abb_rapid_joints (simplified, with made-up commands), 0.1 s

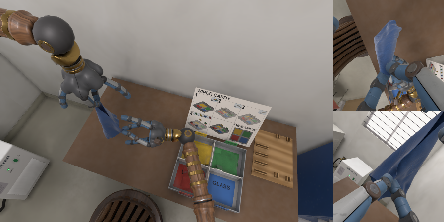R joints 72 31 -98 96 126 -77 7, 491 10 326, -26 96 10, 95 28 -13, 0, tips 0 -3 180, 116 0 177, -1 11 183, -115 0 177. L joints 43 106 -85 127 106 -85 -67, 508 95 532, 0 1 -100, 88 48 0, 0, tips 0 7 178, 115 0 177, -1 -8 179, -116 0 177. Torso joints 589. Base. Camera 257 -259 1090, 45 15 -88, 31 -95 0
T_ROB_R: MoveAbsJ [71.7,30.6,-98.4,96.0,126.0,-76.9,6.8], v10, fine, tool0;
T_ROB_R: g_MoveTo 0.0;
T_ROB_R: Set_thumb [0.0,-2.7,180.4];
T_ROB_R: Set_index [115.6,0.0,176.9];
T_ROB_R: Set_middle [-1.1,11.3,183.2];
T_ROB_R: Set_ring [-115.1,0.0,176.8];
T_ROB_L: MoveAbsJ [42.5,106.2,-84.7,127.2,105.8,-84.7,-66.8], v10, fine, tool0;
T_ROB_L: g_MoveTo 0.0;
T_ROB_L: Set_thumb [0.0,6.7,178.1];
T_ROB_L: Set_index [115.4,-0.1,177.0];
T_ROB_L: Set_middle [-1.2,-8.1,178.9];
T_ROB_L: Set_ring [-115.6,0.0,176.9];
Set_torso [589.4];
Set_base [0.0,0.0,0.0];

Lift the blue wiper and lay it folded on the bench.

T_ROB_R: MoveAbsJ [73.4,32.3,-99.9,98.1,123.9,-75.2,9.2], v100, fine, tool0;
T_ROB_R: g_MoveTo 0.2;
T_ROB_R: Set_thumb [0.0,30.2,157.0];
T_ROB_R: Set_index [115.9,0.0,177.3];
T_ROB_R: Set_middle [0.0,-39.4,141.3];
T_ROB_L: MoveAbsJ [42.9,106.6,-85.9,127.9,105.4,-83.4,-58.8], v50, fine, tool0;
T_ROB_L: g_MoveTo 0.1;
T_ROB_L: Set_thumb [0.0,-22.0,156.5];
T_ROB_L: Set_index [115.3,0.0,177.5];
T_ROB_L: Set_middle [0.5,32.7,144.4];
Set_base [0.0,-0.1,0.0];
